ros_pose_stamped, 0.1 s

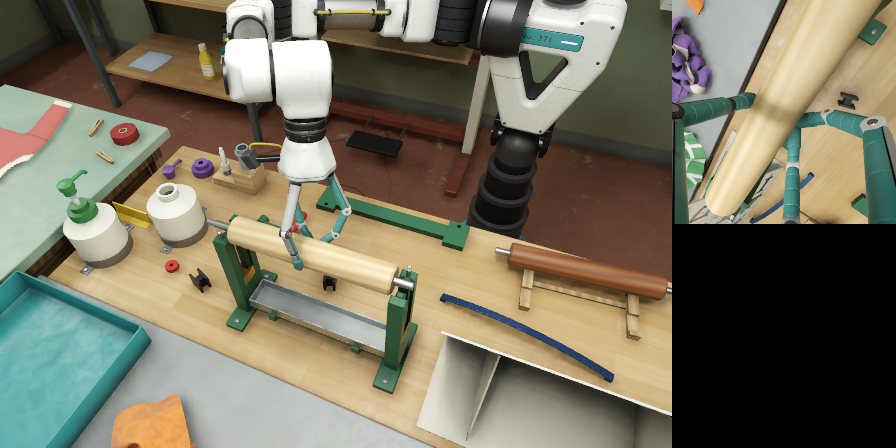R 623 -241 235, 26 8 -96, -97 -3 -26, 35, tips 0 -38 198, 5 16 193, -5 16 194. Base. Camera 1010 39 830, -57 -34 -75, -46 89 -5
pose: {position: {x: 0.6229, y: -0.2410, z: 0.2347}, orientation: {x: -0.716, y: 0.685, z: -0.065, w: 0.119}}
gripper: {position: 0.0354}
thumb: {thumb_x: 0.0000, thumb_y: -0.0383, thumb_z: 0.1985}
index: {index_x: 0.0050, index_y: 0.0161, index_z: 0.1935}
middle: {middle_x: -0.0053, middle_y: 0.0162, middle_z: 0.1937}
base: {forward: 0.0000, left: 0.0000, turn_left: 0.000}

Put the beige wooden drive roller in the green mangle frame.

pose: {position: {x: 0.6220, y: -0.2413, z: 0.2113}, orientation: {x: -0.716, y: 0.685, z: -0.065, w: 0.121}}
gripper: {position: 0.0205}
thumb: {thumb_x: 0.0000, thumb_y: 0.0030, thumb_z: 0.1855}
index: {index_x: -0.0081, index_y: -0.0129, index_z: 0.1825}
middle: {middle_x: 0.0087, middle_y: -0.0137, middle_z: 0.1817}
base: {forward: 0.0000, left: 0.0001, turn_left: 0.000}
